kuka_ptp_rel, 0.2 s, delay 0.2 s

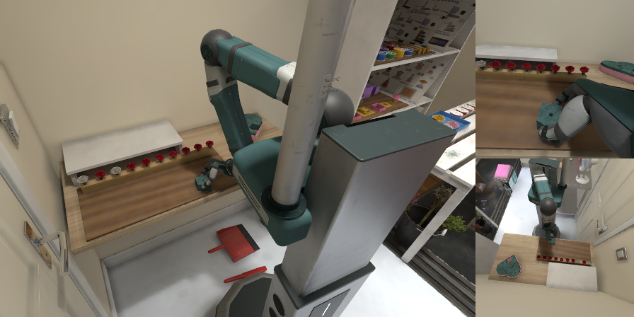R joints -26 72 136 -78 51, 380 199 45, 12 58 -80, 98 -21 0, 31, tips 16 14 125, 15 77 126, 7 44 70. Torso joints 833. Base. Camera -331 417 734, 70 -36 -61, -41 -91 6

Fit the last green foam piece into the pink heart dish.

PTP_REL {A1 -0.12, A2 -3.83, A3 1.47, A4 4.62, A5 -4.39}
GRIP(15.4)
